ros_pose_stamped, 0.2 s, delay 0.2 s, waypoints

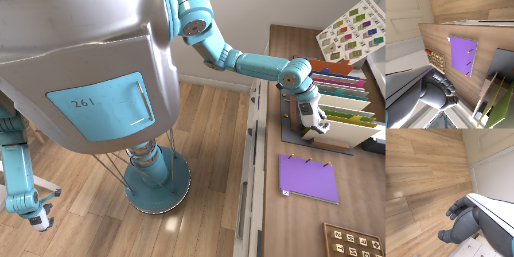R 145 -444 619, -51 -21 -84, 86 -24 -46, 40, tips 15 19 125, 21 74 125, 4 75 126. L 287 647 958, 21 85 -48, -80 43 42, 12, tips 15 -34 124, 21 -60 125, 4 -60 125. Base. Camera 468 95 1464, -51 19 -84, 35 94 0
right_pose: {position: {x: 0.1446, y: -0.4438, z: 0.6190}, orientation: {x: -0.738, y: -0.612, z: 0.272, w: 0.086}}
right_gripper: {position: 0.0400}
right_thumb: {thumb_x: 0.0149, thumb_y: 0.0194, thumb_z: 0.1246}
right_index: {index_x: 0.0211, index_y: 0.0742, index_z: 0.1253}
right_middle: {middle_x: 0.0041, middle_y: 0.0745, middle_z: 0.1256}
left_pose: {position: {x: 0.2875, y: 0.6467, z: 0.9583}, orientation: {x: -0.349, y: 0.787, z: 0.402, w: 0.311}}
left_gripper: {position: 0.0115}
left_thumb: {thumb_x: 0.0153, thumb_y: -0.0335, thumb_z: 0.1243}
left_index: {index_x: 0.0208, index_y: -0.0600, index_z: 0.1251}
left_middle: {middle_x: 0.0043, middle_y: -0.0600, middle_z: 0.1249}
base: {forward: 0.0000, left: 0.0000, turn_left: 0.000}

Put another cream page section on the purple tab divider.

right_pose: {position: {x: 0.1443, y: -0.4440, z: 0.6191}, orientation: {x: -0.739, y: -0.613, z: 0.268, w: 0.084}}
right_gripper: {position: 0.0405}
right_thumb: {thumb_x: 0.0149, thumb_y: 0.0188, thumb_z: 0.1249}
right_index: {index_x: 0.0211, index_y: 0.0739, index_z: 0.1260}
right_middle: {middle_x: 0.0041, middle_y: 0.0740, middle_z: 0.1251}
left_pose: {position: {x: 0.2800, y: 0.6623, z: 0.9686}, orientation: {x: -0.369, y: 0.783, z: 0.379, w: 0.327}}
left_gripper: {position: 0.0108}
left_thumb: {thumb_x: 0.0155, thumb_y: -0.0340, thumb_z: 0.1243}
left_index: {index_x: 0.0208, index_y: -0.0596, index_z: 0.1251}
left_middle: {middle_x: 0.0053, middle_y: -0.0594, middle_z: 0.1249}
base: {forward: -0.0006, left: 0.0004, turn_left: 0.000}
